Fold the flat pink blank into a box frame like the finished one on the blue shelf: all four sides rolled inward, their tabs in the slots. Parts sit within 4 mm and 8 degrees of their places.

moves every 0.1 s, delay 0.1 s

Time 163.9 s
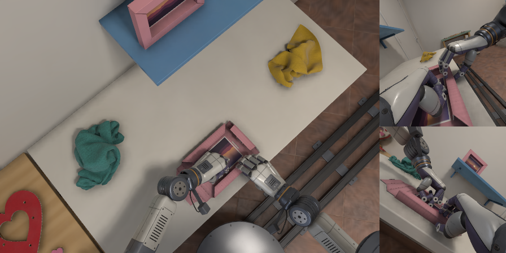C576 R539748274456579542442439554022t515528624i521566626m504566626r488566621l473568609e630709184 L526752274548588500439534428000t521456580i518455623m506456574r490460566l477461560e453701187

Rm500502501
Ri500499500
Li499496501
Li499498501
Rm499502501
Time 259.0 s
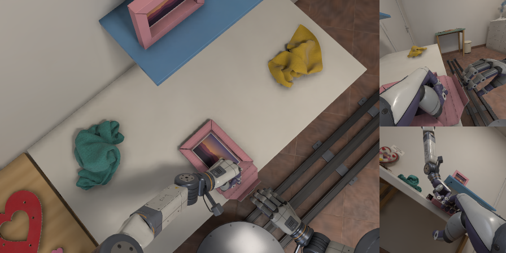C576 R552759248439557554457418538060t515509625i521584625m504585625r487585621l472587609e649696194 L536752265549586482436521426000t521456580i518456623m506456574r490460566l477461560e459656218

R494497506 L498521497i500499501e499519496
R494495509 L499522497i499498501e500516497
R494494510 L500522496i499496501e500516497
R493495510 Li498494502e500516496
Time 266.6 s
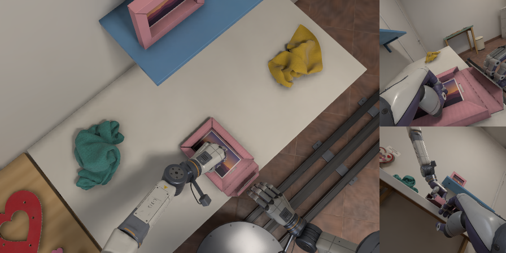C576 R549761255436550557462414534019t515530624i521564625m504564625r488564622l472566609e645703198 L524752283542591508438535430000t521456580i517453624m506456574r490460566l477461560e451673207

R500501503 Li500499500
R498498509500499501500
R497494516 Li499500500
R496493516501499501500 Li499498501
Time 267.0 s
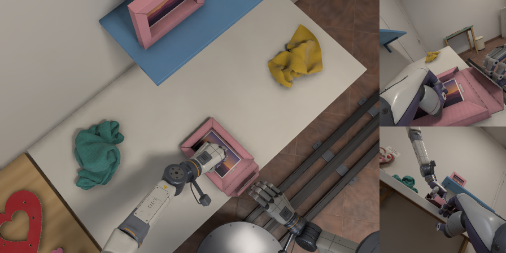C576 R548760256435550557463413533019t515530624i521564625m504564625r488564622l472566609e645703199 L524752283542591508438535430000t521456580i517453624m506456574r490460566l477461560e451673207

R496494511
R495491508499500499500 Li500498500
R495487508497500498500 Li499497501
R494484509497500498500m499502502 Li499498500
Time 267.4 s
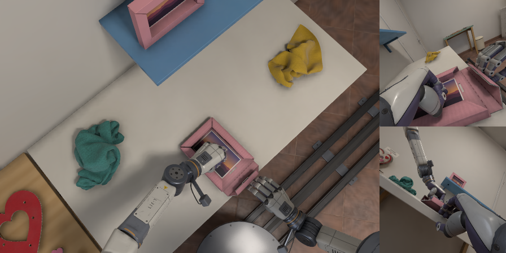C576 R547756260435550557462413533018t515530624i521564625m504562624r488564622l472566609e646703201 L524752283542591508438535430000t521456580i517453624m506456574r490460566l477461560e451673207

R493484510498500498500m499503502 Li499496501
R491486511m499505502e501499502 Li499497501
R490489512500500500500m500506502 Li499494502
R489492513501500502500m500506502r500501500 Li499495501
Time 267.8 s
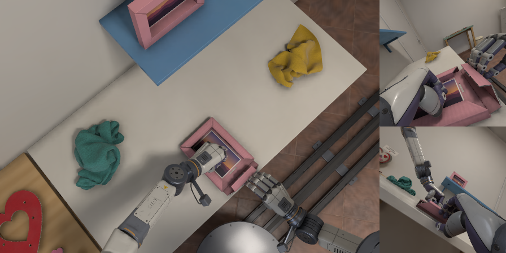C576 R545750262436552556461415535017t515530624i521564625m504561625r488564621l472566609e647701200 L524752283542591508438535430000t521456580i517453624m506456574r490460566l477461560e451673207

R489494513502500503500m500506502 Li499497500
R489497512503500505500m500506502 Li499496501
R490500511505500506500 Li500502500
R492502510505500506500m500506502 Li500503500
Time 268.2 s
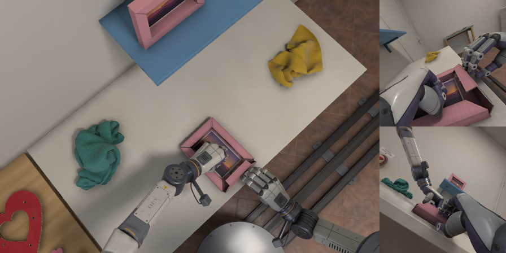C576 R541747266433547558465412531018t515530624i521564625m504563625r488564621l472566609e645704202 L524752283542591508438535430000t521456580i517452624m506456574r490460566l477461560e451673207

R492502509505500506500 L500516499i500499501
R494500508 L500515498i500503499
R496500506 L499514498i501504498
R498500504500500500500
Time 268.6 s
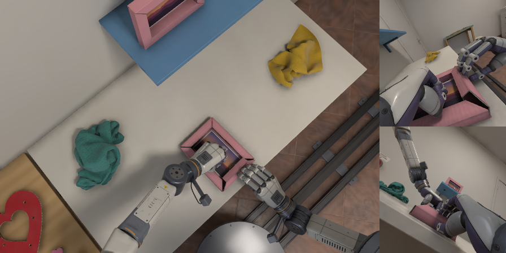C576 R539747269430539560471408526020t515530624i521564625m504566626r488564621l472566609e642708205 L524752283541591508438535430000t521456580i517453624m506456574r490460566l477461560e451672207

R498501503m500501501 Li501505498
Li500503498
Rm500499500 Li500504498
hold
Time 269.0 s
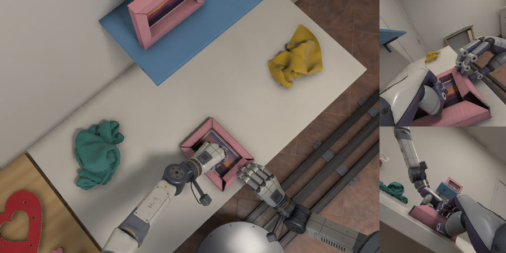C576 R538747269430539561471408526021t515530624i521564625m504567626r488564621l472566609e642708206 L524752283542591508438535430000t521456580i517453624m506456574r490460566l477461560e451672207

Rm500498499 L499514498i501508497
R499503502498500498500 Li501504499
R499505502497500497500m500497499 Li502509496
R499505502495500495500m500496499
R498505503494499493500m500495499 Li501509496
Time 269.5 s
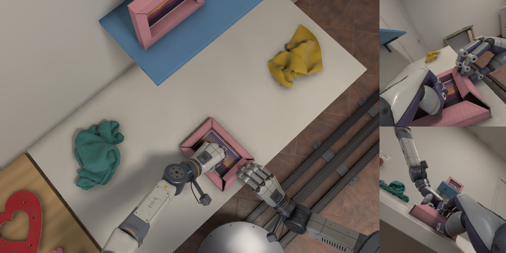C576 R538747269431542560469409528021t515530624i521564626m504568626r488564621l472566609e642708205 L524752283541591508438535430000t521456580i519454624m506456574r490460566l477461560e451672207

R498504503493499492500m500494498 Li501512495
R498504503492500491500m501492498 Li501510496
R498504503492500491500 Li502510495
R499504502494500493500i500499500m501490497 Li502511494
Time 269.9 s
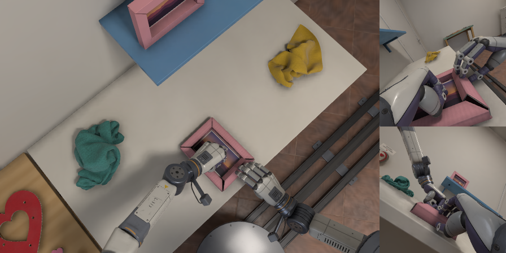C576 R538748270436553555460415535022t515530624i521565626m504569627r488564621l472566609e643706203 L524752283541591508438535430000t521456580i518456623m506456574r490460566l477461560e451672207

R499504501496500496500m500489496 Li501507496
Rm500488496 Li501508496
Ri499498499m500487495
Rm501486495 Li501508496
